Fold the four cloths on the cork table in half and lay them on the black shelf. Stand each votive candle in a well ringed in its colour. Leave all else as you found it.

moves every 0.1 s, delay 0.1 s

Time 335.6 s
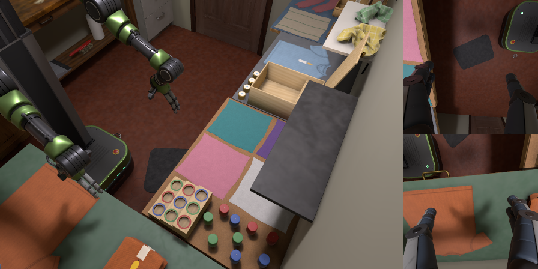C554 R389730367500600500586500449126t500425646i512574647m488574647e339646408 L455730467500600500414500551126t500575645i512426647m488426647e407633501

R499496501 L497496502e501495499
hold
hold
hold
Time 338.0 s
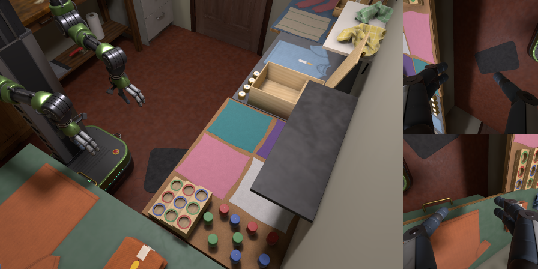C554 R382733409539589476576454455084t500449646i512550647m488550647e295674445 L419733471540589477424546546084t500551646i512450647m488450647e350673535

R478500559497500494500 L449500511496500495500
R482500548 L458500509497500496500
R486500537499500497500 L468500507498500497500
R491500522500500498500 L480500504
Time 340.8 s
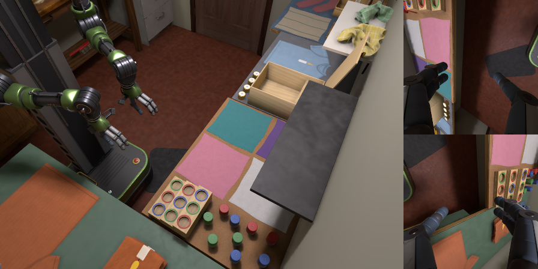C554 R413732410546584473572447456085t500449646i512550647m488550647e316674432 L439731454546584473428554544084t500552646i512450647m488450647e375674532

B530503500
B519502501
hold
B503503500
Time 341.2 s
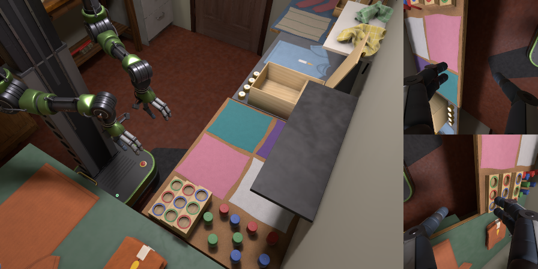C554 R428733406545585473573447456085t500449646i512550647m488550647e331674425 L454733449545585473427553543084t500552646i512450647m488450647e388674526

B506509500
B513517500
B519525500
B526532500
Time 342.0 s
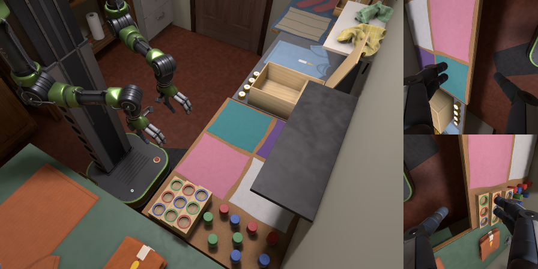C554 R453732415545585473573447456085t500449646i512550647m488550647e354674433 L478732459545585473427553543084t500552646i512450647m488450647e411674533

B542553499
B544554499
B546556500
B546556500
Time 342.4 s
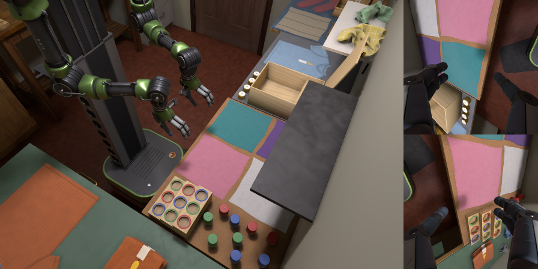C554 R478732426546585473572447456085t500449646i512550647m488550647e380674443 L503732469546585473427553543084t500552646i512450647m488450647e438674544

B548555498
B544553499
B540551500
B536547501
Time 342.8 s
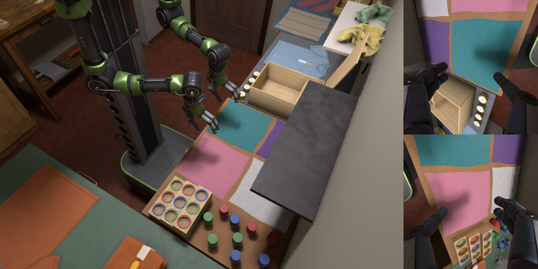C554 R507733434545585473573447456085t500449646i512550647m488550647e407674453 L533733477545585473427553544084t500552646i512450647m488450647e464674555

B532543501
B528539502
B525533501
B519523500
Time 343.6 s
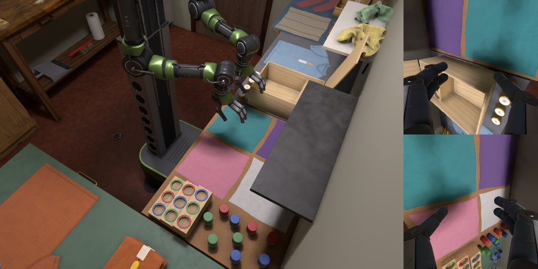C554 R534733445545585473572447456085t500449646i512550647m488550647e437674466 L560732488546585473427553544084t500552646i512450647m488450647e498674564

hold
hold
hold
hold
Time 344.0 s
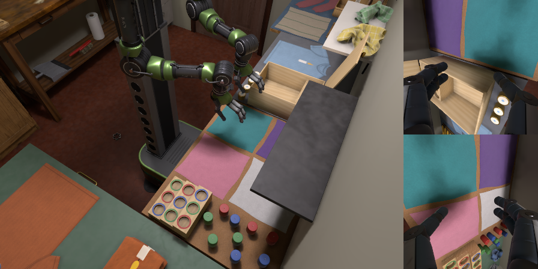C554 R533732446546585472572447456085t500449646i512550647m488550647e437674465 L559732489546585473427553543084t500552646i512450647m488450647e497674564

hold
hold
hold
hold
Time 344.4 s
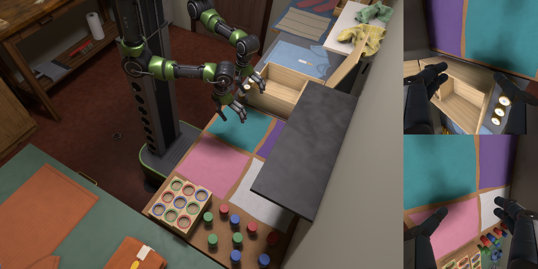C554 R534732445545585473572447456085t500449646i512550647m488550647e437674465 L559732489546585473427553544084t500552646i512450647m488450647e498674564

hold
hold
hold
R501506497501500502500 L501505497501500502500
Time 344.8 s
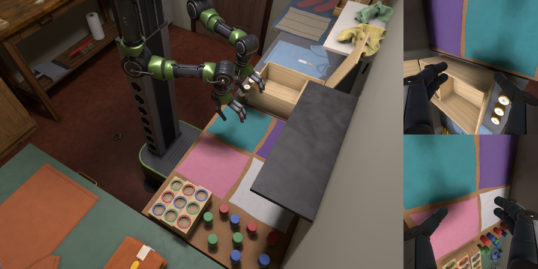C554 R534732446545585472572447456085t500449646i512550647m488550647e437674465 L559732489546585473427553543084t500552646i512450647m488450647e498674564

R500510497502500503500 L500510497502500504500
R500517498504500506500 L500517497504500506500
R501523499506500509500 L501524498506500509500
R502528499507500511500 L501528498507500511500
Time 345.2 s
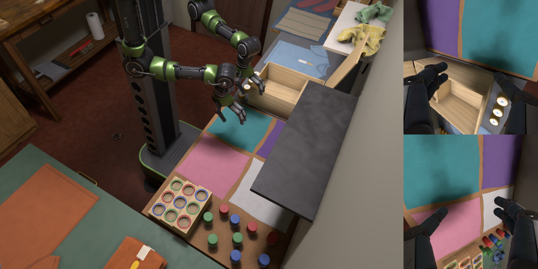C554 R533735446542587475574451455085t500449646i512550647m488550647e439674465 L559735489542587475425549545084t500552646i512450647m488450647e499674562

R503531498507500512500 L502531497507500512500
R502533498508500512500 L502532497508500512500
R502533498508500512500 L501533497508500513500
R502533498508500513500 L501533497508500513500
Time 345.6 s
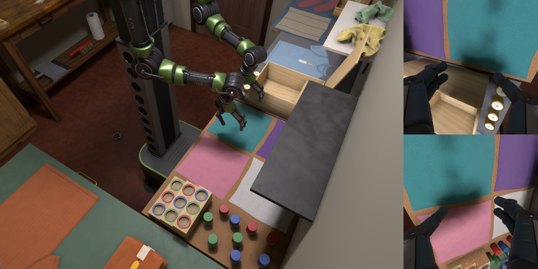C554 R534745446530594482580465451085t500449646i512550647m488550647e447674463 L559745489530594482420535548084t500552646i512450647m488450647e504674555

R502533498508500513500 L501533497508500513500
R502533498508499513500 L501533497508500513500
R502532498508499512500 L502533497508500512500
R502531498508500512500 L502532497507500512500
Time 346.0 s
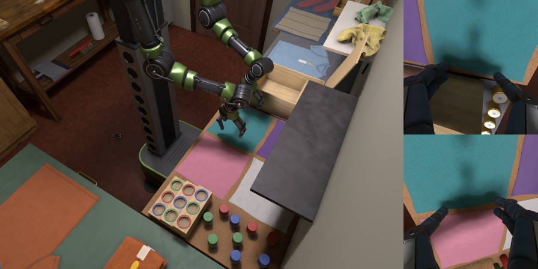C554 R534755446516598490584481450085t500449646i512550647m488550647e459673460 L559755488516598491416519551084t500552646i512450647m488450647e512673546

R502530499507500511500 L502530497507500511500
R502525499506500510500 L501525497506500510500
R501520499504500507500 L501519497505500507500
R501512498503500504500 L500512498503500505500
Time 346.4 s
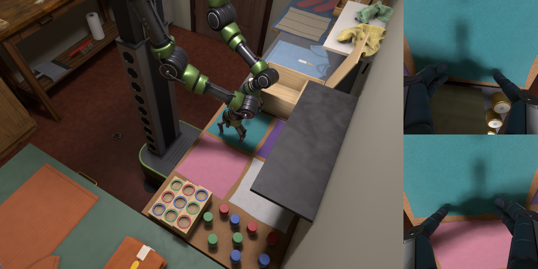C554 R534764446504600498586495449085t500449646i512550647m488550647e472670456 L559764488504600498414504551084t500552646i512450647m488450647e521669536

hold
hold
L501503498500500500500
L501503498
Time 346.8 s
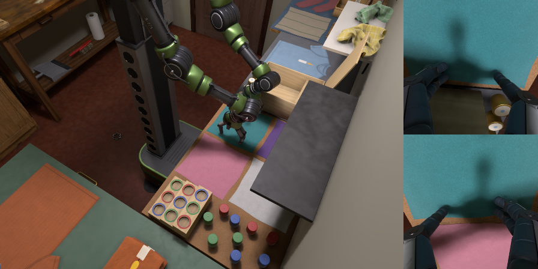C554 R534766446502600499586498449085t500449646i512550647m488550647e477668455 L559766488501600500414501551084t500552646i512450647m488450647e525668532

hold
R502503499 L501503498
R502504499 L501504498
R501504499 L501505498
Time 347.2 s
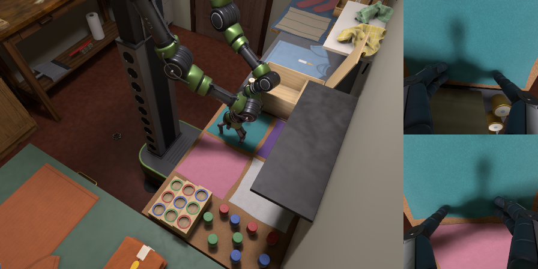C554 R534766446502600499586498449085t500449646i512550647m488550647e477668455 L559766488501600500414501551084t500552646i512450647m488450647e525667532

L501506498
R501504498 L501506498
L501506498
R501504498 L501506498
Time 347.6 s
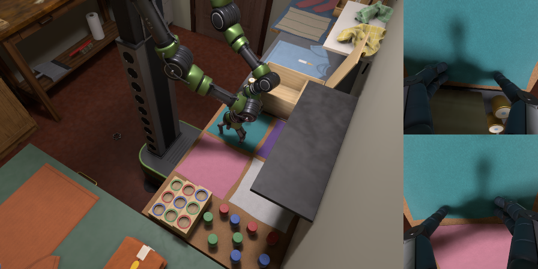C554 R534766446502600499586498449085t500449646i512550647m488550647e477668455 L559767488501600500414501551084t500552646i512450647m488450647e525667531

L501506498
R501504499
Lm500499500
R502504498 L501505498i500499500
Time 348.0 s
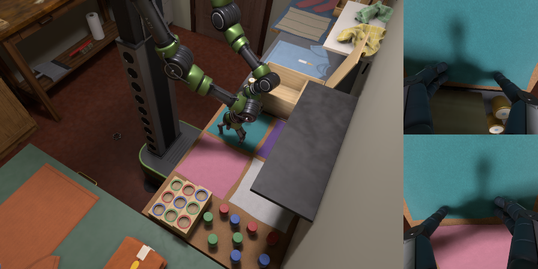C554 R534767446502600499586498449085t500449646i512550647m488550647e477668455 L559767488501600500414501551084t500552646i512450647m488450647e526667531

hold
Lt500500499
Li500499499
Lm500498499
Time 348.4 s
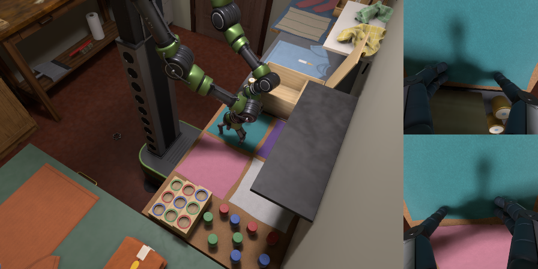C554 R534767446502600500586498449085t500448646i512550647m488550647e478668454 L559767488501600500414501551085t500552645i512450647m488450647e526667531

Li500498500
R501504499 Li500499500m500498500
hold
R501505499 L501505498t500500501
hold
Rm500500499
L501505498
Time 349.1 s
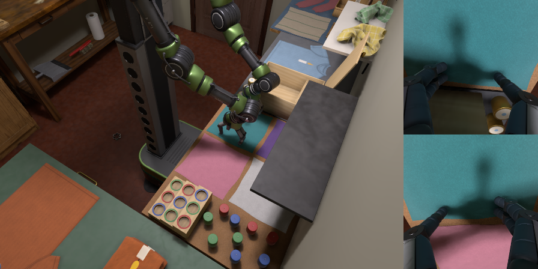C554 R534767446502600500586498449085t500448646i512550647m488551647e478667454 L559767488501600500414501551085t500551645i512450646m488450646e526667531

hold
Rt500501500
R501505499
hold
Li500500501m500498501
Rt500501500
Ri500500499
hold
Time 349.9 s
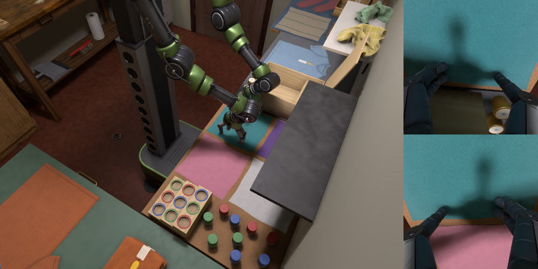C554 R534767446501600500586499449085t500448645i512551647m488551646e478667454 L559767488501600500414501551085t500551646i512450647m488450647e526667531

R501505498
Rt500506500i500495500m500494500 Lt500495500i500504500m500503500
Ri500494500 L501505498m500504500
R501506498
Rt500501500i500494500m500494500 Lt500495500i500504500
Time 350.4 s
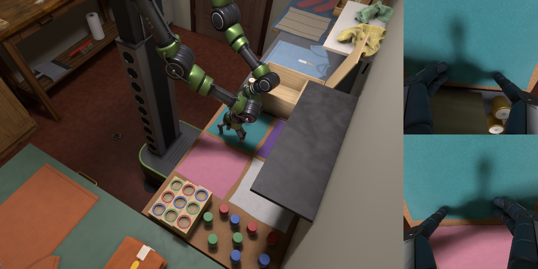C554 R534767446501600500586499449082t500449645i512548646m488549646e479667454 L559767488501600499414501551083t500551645i512451647m488450647e526667531

R502505498m500494501 Lt500495500i500504500m500504500
Ri500494501 Lt500494500m500499500
Rt500502501m500494501 Li500504500
Ri500495500 Lt500494501i500504500m500499500
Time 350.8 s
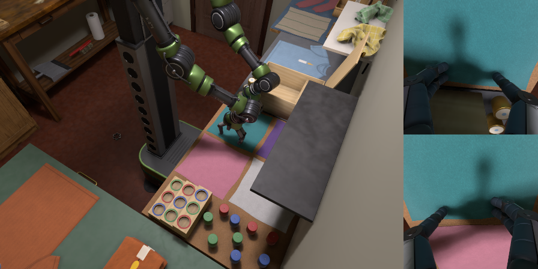C554 R534767446502600500586498449080t500448645i512543646m488546646e479667454 L559767488501600499414501551081t500549645i512452647m488450647e526667531

Rt500502501i500495500
R500506499i500495500m500495500 Lt500494500i500499500
R500506499i500495500 Lt500495500i500499500
Rt500501500i500495500m500500499 Lt500500499
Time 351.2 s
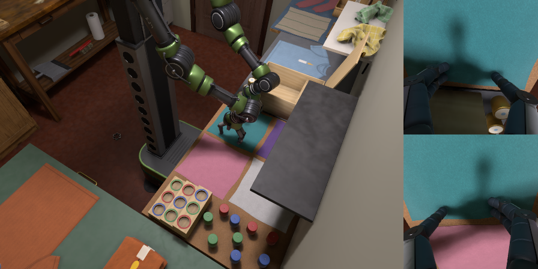C554 R534767446502600499586498449076t500448645i512538647m488544647e479667454 L559767488501600500414501551078t500546645i512453647m488449647e526667531

Ri500495500 Lt500490499i500508499m500509500
R500505499i500495500 Lt500480498i500517499m500517500
Rm500500501 Lt500471494i500523497m500524498
Rm500500501 L501505498t500472494i500522497m500525497
R500506499i500495500 Lt500478494i500520496m500526496
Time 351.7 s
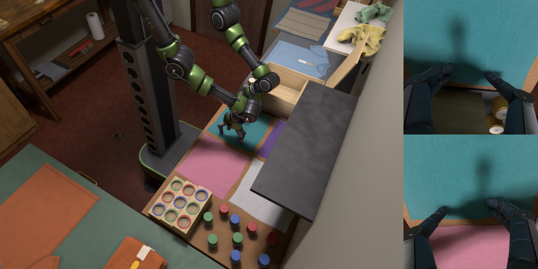C554 R534767446502600500586498449076t500447645i512537647m488544646e478667454 L559767488501600499414502551052t500530644i512466646m488457646e526667531

Lt500484496i500517497m500523496
R501502499i500495500 L501502498500500500500t500509506i500497503m500499502
Lt500508507i500497504m500499503
Ri500495500 Lt500507507i500498504m500499503
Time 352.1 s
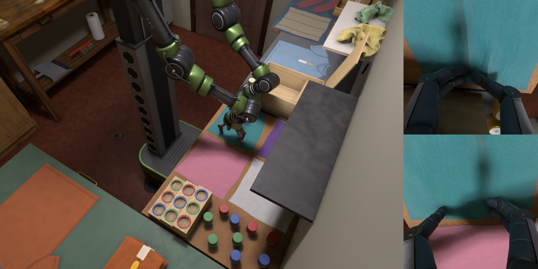C554 R534767446502600499586498449075t500447645i512535647m488544647e478667454 L559768488501600499414501551009t500509639i512485643m488481643e526667531

R501503498i500494500 Lm500501502
Ri500494500 Lt500497501i500503501m500503501
Rt500505500i500499500 Li500502500
Rt500498500i500525499m500509499 Lt500512500i500489500m500493500
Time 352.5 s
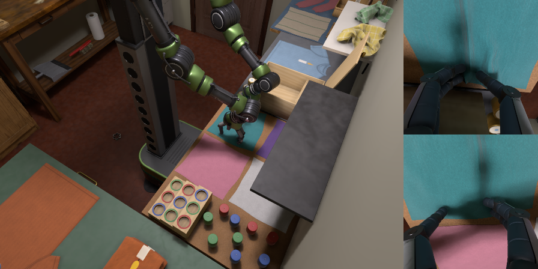C554 R534767446502600499586498449071t500448645i512529647m488544647e478668454 L559767488501600499414502551020t500518646i512483647m488479647e525667531

Rt500496501i500530499m500510500 Lt500524499i500477499m500482500
Rt500494501i500530498 L501504498t500534498i500473500m500470499
Rt500496500i500517498 Lt500542495i500465498m500460496
Ri500502500 Lt500539494i500474499m500461495
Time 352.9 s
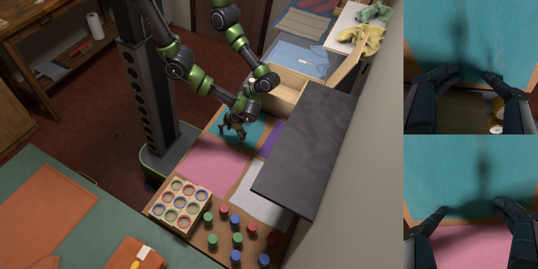C554 R535767446502600499586498449089t500446646i512554647m488553647e478667454 L559767488501600499414502551051t500535645i512467647m488468647e525667531

Ri500496501 Lt500531493i500482499m500470494
Rt500498500 Lt500507499i500495500m500497500
Rt500498500 L501503498t500489504i500502500m500511503
Ri500498500 Lt500484506i500504501m500515505
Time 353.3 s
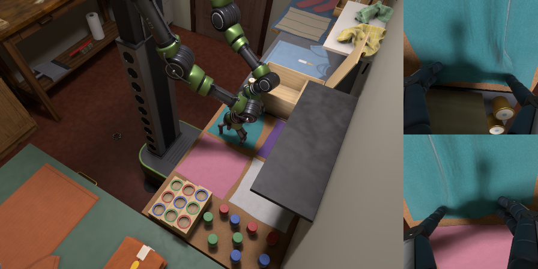C554 R534767446502600499586498449093t500445646i512556647m488554647e478668454 L559767488502600499414502551119t500572639i512442646m488431642e525667531

R501504499 Lt500487505m500510503
Lt500492502
Li500502500
Rt500499499 Lt500491501i500505500m500505500
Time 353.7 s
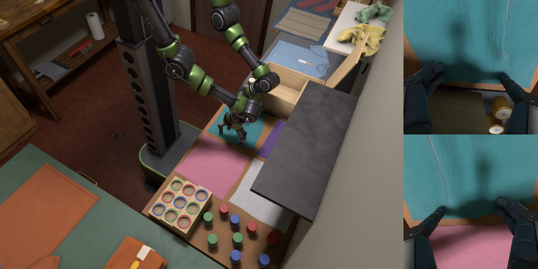C554 R534767446502600499586498449092t500444646i512554647m488554647e478667454 L559767488501600499414501551097t500559645i512445647m488445647e525667531

Lt500486501i500509500m500509500
Lt500486501i500509501m500510501
Lt500490500i500507500
Rt500499500 Lm500505500
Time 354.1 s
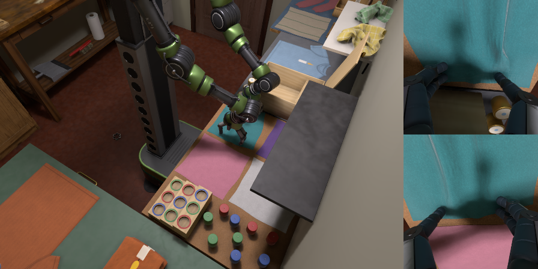C554 R534767446502600499586498449092t500444645i512554647m488554647e478667454 L559767488501600500414501551083t500551646i512452647m488451647e525667531

R501504498t500500501 Li500503500
Li500502500
Lm500503500
hold
Lt500498500
R501503498
Lm500501500
R501504498 Lt500499500
Rt500500499
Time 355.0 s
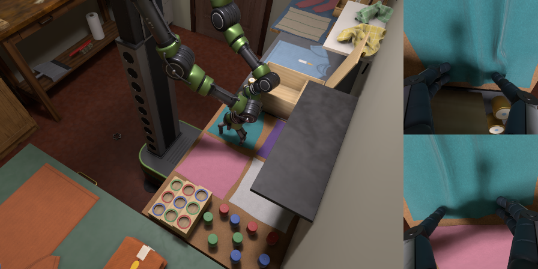C554 R534767446502600500586499449092t500445645i512554647m488554647e479667454 L559767488501600499414501551075t500548645i512456647m488455647e525667531

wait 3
R501502499t500501500 L501503498i500500499
R501498499498500497500 L500498499499500497500
R499492500497500494500t500501501 L499492500497500494500
R498485502495500491500 L498485501495500491500
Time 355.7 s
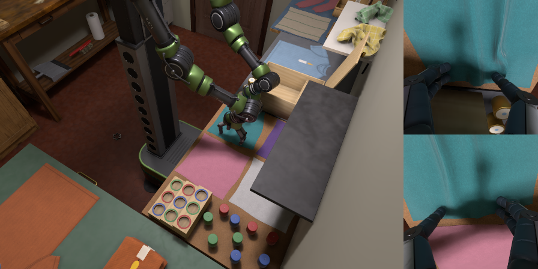C554 R534767446503600499586497449092t500445645i512554647m488554647e478668455 L559767488503600499414503551074t500547645i512456646m488455647e525667532

R497480503494500490500 L497480502493500489500t500507500i500491501m500493500
R496479503493500490500 L497480502493500489500t500509500i500490501m500491500
R497482502494500491500 L497482502494500491500t500508500
R499489500496500494500 L499489500496500494500
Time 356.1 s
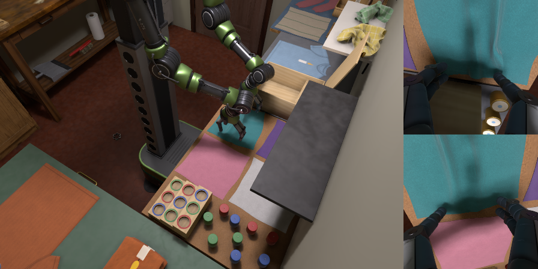C554 R533760447514599492585484449091t500445646i512554647m488554647e465672459 L558760489514599492415516551087t500553645i512449647m488449647e515672542

R501495499
hold
L501502498
hold
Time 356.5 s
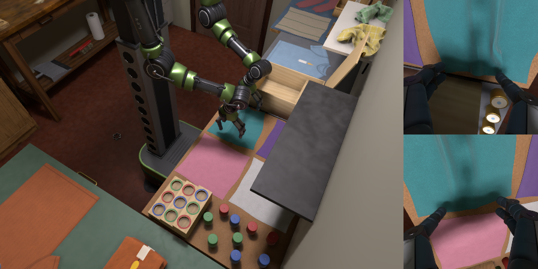C554 R533757447518598489584479450091t500445646i512554647m488554647e459673460 L558757489518598489416521550092t500555645i512447647m488446647e512673546

hold
hold
hold
R502504497 L502503497
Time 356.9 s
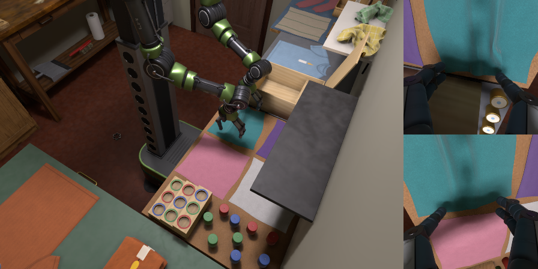C554 R533757447518598489584479450091t500445646i512554647m488554647e459673460 L558757489518598489416521550092t500555645i512447647m488446647e511673546

R502505496 L502504496
L502504496
hold
hold
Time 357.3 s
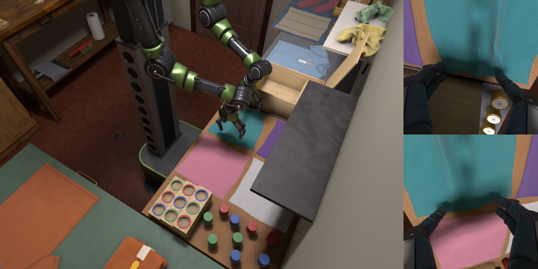C554 R534758447518598489584479450091t500445646i512554647m488554647e460673460 L558758489518598489416521550092t500555645i512447647m488446647e512673546

R501502499
hold
hold
B493500500
B478500501
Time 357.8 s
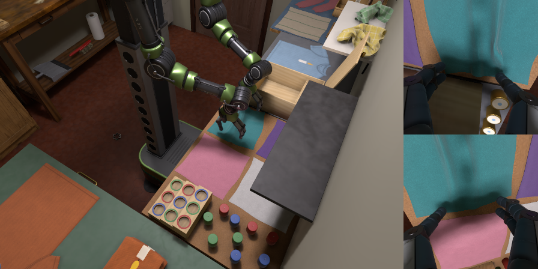C554 R534758447518598489584479450091t500445646i512554647m488554647e460673460 L558758489518598489416521550092t500555645i512447647m488446647e512673546

B462500501
B452500502
B450499503
B456498504
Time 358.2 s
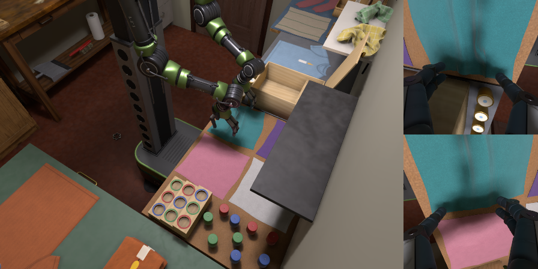C554 R523758453517598490584480450091t500445646i512554647m488554647e448673467 L548758495518598489416521550092t500555645i512447647m488446647e501673553

B472499501
hold
hold
hold
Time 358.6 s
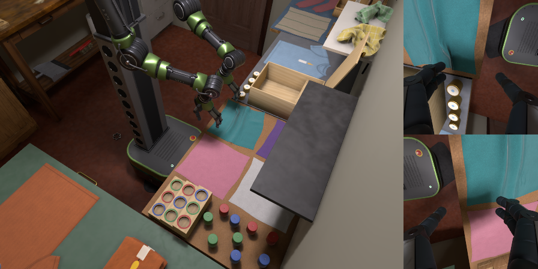C554 R507756461520597489584478450091t500445646i512554647m488554647e440672473 L532756503520597489416523550092t500555645i512447647m488446647e490672558

hold
hold
hold
hold
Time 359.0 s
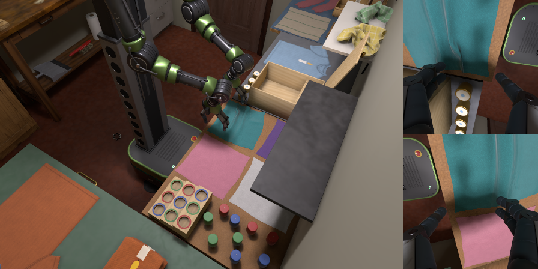C554 R515758459517598490584480450091t500445646i512554647m488554647e442672472 L539759501517598490416520550092t500555645i512447647m488446647e492673558

hold
R505505496500500500500
hold
hold
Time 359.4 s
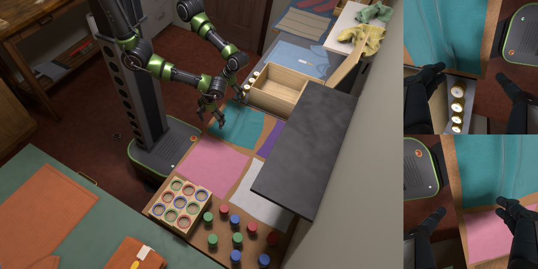C554 R511757460518598489584479450091t500445646i512554647m488554647e441672473 L536757502518598489416521550092t500555645i512447647m488446647e491672558

L501503500
hold
R499501500500500499500 L499500500500500499500
R499502500499500498500 L499501500499500498500
